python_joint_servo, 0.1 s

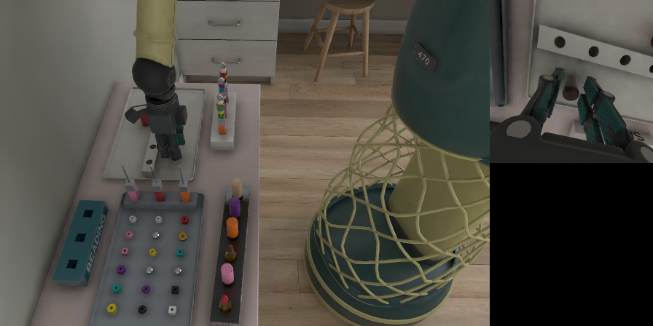R joints 123 17 15 110 -58 -27 74, 676 -210 50, -1 0 -100, -42 -91 1, 34. Torso joints 672. Camera 716 446 796, -20 -57 -79, -94 34 0
arm.servo_j([2.153, 0.293, 0.265, 1.922, -1.006, -0.463, 1.291])
arm.gripper.move(0.034)
torso.move(0.672)

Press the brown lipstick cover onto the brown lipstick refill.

arm.servo_j([2.151, 0.290, 0.262, 1.924, -1.007, -0.457, 1.294])
